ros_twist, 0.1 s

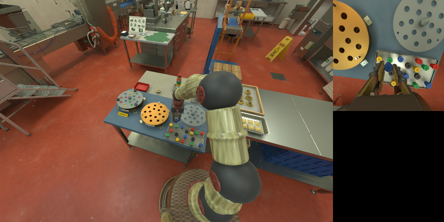R 567 93 988, 0 -1 -100, -14 -99 1, 26. Camera 53 191 1761, 61 -2 -79, -2 -100 0

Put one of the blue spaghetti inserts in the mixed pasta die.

twist: {linear: {x: 0.143, y: 0.185, z: -0.007}, angular: {x: 0.09, y: -0.01, z: -0.12}}
gripper: {position: 0.017}
